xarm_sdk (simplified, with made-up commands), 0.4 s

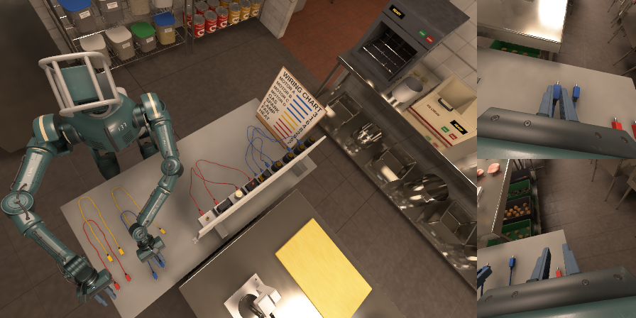R 757 -189 119, 71 17 -68, 24 -97 0, 24. L 710 25 53, 72 17 -67, 22 -97 -1, 13. Base. Camera 755 149 1267, -30 32 -90, 40 90 19
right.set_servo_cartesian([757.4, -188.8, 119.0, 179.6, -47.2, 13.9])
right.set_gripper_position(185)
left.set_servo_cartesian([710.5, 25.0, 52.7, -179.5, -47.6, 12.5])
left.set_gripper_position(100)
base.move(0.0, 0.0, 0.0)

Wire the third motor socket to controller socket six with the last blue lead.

right.set_servo_cartesian([750.9, -168.8, 114.3, 179.6, -47.2, 13.6])
left.set_servo_cartesian([630.2, 20.0, 74.9, -179.4, -47.4, 12.5])
left.set_gripper_position(0)
base.move(0.0, 0.2, 0.0)
